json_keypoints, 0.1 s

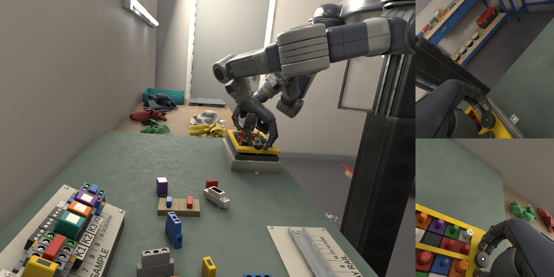R 356 -118 936, 0 0 -100, 96 -28 0, 29, tips 14 25 124, 24 69 125, 6 69 125, -10 41 58, -22 41 52. L 358 81 936, 0 0 -100, 96 -28 0, 29, tips 11 -25 123, 24 -70 126, 7 -69 125, -10 -42 56, -22 -42 51. Base. Camera 589 899 1179, -9 -96 -28, -99 7 8
{"right": {"points": [356.3, -118.1, 1056.4, 332.3, -111.2, 936.5, 379.2, -125.1, 936.3], "thumb": [13.6, 25.0, 124.2], "index": [23.8, 69.0, 125.2], "middle": [6.2, 68.7, 125.1], "ring": [-9.5, 41.2, 57.5], "little": [-21.9, 41.1, 52.2]}, "left": {"points": [358.5, 81.8, 1055.6, 381.9, 74.6, 935.6, 335.0, 88.4, 935.6], "thumb": [10.6, -25.5, 123.4], "index": [23.7, -70.0, 125.6], "middle": [6.5, -68.5, 125.4], "ring": [-9.7, -42.1, 56.3], "little": [-22.0, -41.6, 51.1]}, "base": [0.0, 0.0, 0.000]}

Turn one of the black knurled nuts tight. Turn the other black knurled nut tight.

{"right": {"points": [356.3, -118.4, 1056.5, 331.9, -111.3, 936.6, 379.8, -125.5, 936.4], "thumb": [14.5, 24.3, 124.2], "index": [23.6, 68.9, 125.3], "middle": [6.2, 68.9, 125.1], "ring": [-10.4, 40.8, 62.7], "little": [-20.9, 39.1, 57.2]}, "left": {"points": [358.4, 81.5, 1055.6, 382.4, 74.2, 935.6, 334.2, 88.3, 935.6], "thumb": [13.6, -24.5, 124.4], "index": [23.7, -69.3, 125.8], "middle": [6.4, -69.2, 125.5], "ring": [-9.7, -41.1, 60.3], "little": [-21.0, -39.6, 56.1]}, "base": [0.0, -0.1, 0.000]}
